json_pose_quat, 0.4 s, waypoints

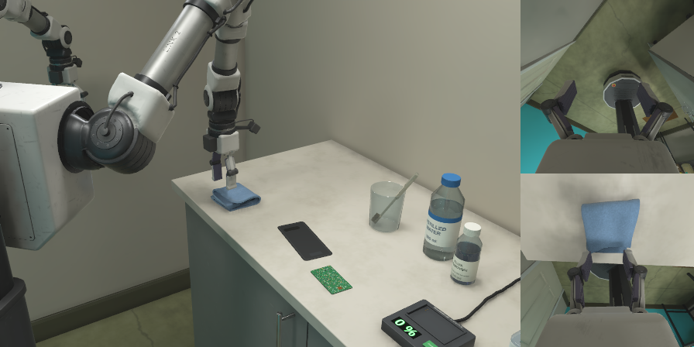R 433 -326 71, 0 0 -100, -64 -77 0, 52. L 680 248 131, 0 0 -100, 0 -100 0, 96. Camera -740 -697 679, 88 21 -43, 23 -97 0
{"right": {"position": [0.433, -0.326, 0.071], "rotation": [0.002, 0.941, -0.339, 0.001], "gripper": 0.052}, "left": {"position": [0.680, 0.248, 0.131], "rotation": [0.001, -1.000, -0.001, 0.000], "gripper": 0.096}}

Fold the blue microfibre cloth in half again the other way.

{"right": {"position": [0.429, -0.332, 0.068], "rotation": [0.028, 0.987, -0.156, 0.012], "gripper": 0.044}, "left": {"rotation": [0.001, -1.000, 0.000, -0.001]}}
